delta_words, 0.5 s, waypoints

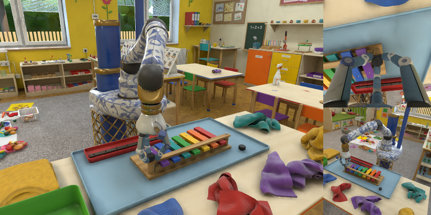R -30 384 612, 0 100 0, -99 0 15, 24, tips 0 -19 146, 17 10 146, -18 10 146. Base. Camera 466, 0 34 94, 100 -1 0

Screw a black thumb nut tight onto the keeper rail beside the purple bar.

R left 1 up 1 near 1 cw 60 close 15t500505498i494498498m505495497 B500500500
